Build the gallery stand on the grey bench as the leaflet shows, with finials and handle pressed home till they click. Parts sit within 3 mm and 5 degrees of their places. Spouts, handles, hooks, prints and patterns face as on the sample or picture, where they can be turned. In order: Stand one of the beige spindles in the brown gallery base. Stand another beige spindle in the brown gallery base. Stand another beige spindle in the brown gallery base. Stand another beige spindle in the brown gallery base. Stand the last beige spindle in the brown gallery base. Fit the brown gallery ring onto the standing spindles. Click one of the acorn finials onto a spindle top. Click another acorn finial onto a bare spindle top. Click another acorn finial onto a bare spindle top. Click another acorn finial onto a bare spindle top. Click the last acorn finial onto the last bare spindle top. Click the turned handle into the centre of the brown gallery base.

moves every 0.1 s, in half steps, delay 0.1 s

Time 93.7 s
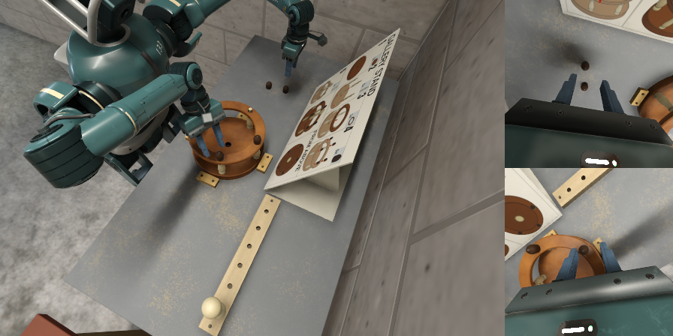C561 R476660355520595475425498434041e426596306 L540681455500600501455500411041e496630516

R476492485524488522500 L499572509
R476492485524488522500 L498552503
R476494485523490524500e475522473 L500528500
R480494487521490520500 L500510500
R488496493512494512500 L500502500498500499500
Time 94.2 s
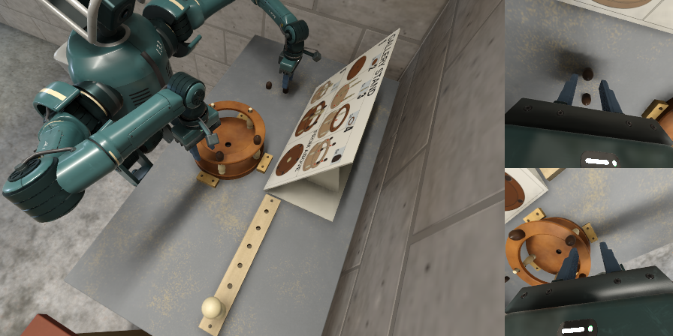C561 R469658351502600499433500426041e418603297 L540694456500600501455500411041e496633517

hold
R500500500500500500500
hold
L500502500
L502512501
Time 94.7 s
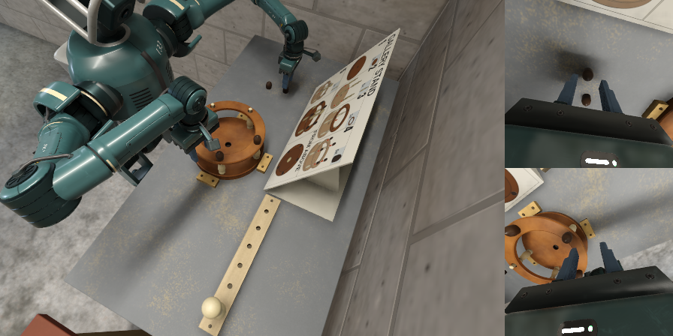C561 R469657351500600500434500425041e417604296 L539694456500600500455500411041e496633517

L501526503
L499534502
L499536502
L499532502
L499528502
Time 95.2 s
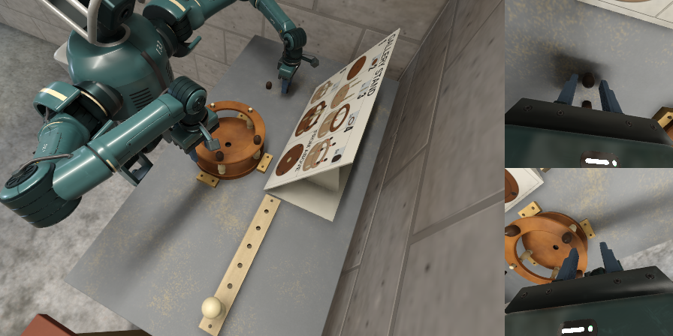C561 R469657351500600500434500425041e417604296 L539702457500600500455500411041e496635517

L500516500
hold
hold
L500498500500500500460
hold
hold
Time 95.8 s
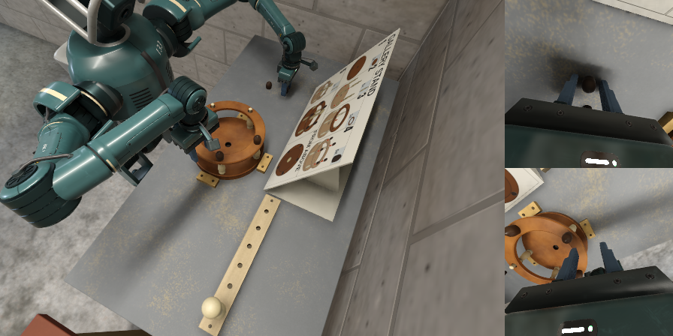C561 R469657351500600500434500425041e417604297 L539704457500600500455500411034e496635517

hold
hold
hold
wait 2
L498480496
L495456492
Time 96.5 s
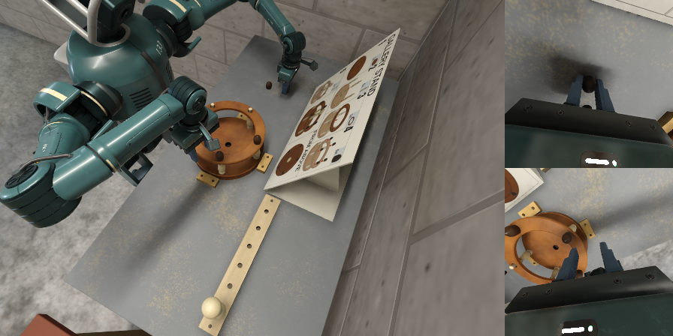C561 R469658351500600500434500425041e417604297 L539704457500600500455500411023e496635517

L486434480
L479422469e504472493
L469422455e513470482
L464426448
L459434440
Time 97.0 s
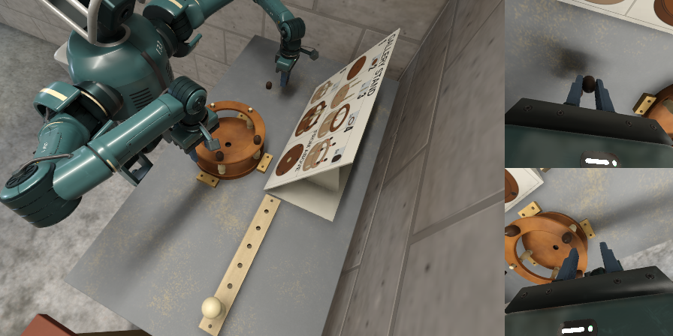C561 R469658351500600500434500425041e417604297 L534685448501600500455500411023e498629514

L457440436
L455446432
L452448429
L451454428e526460446
L451458428e524458442
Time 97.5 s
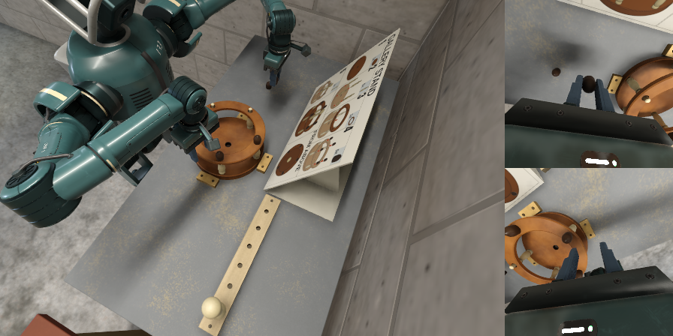C561 R469657351500600500434500425041e417604297 L521669430500600500455500411023e505620502

L450462425e524462435
L448468424e519460430
L450476425
L453486431
L466504451
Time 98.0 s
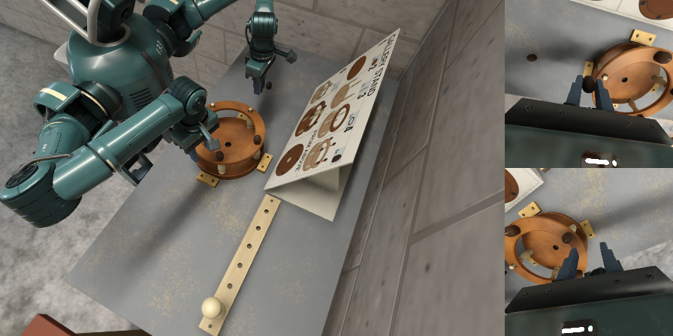C561 R469658351500600500434500425041e417604297 L507660410500600500455500411023e510610483

L482520472
L493518489
L499508497
L500502500500498500500
hold
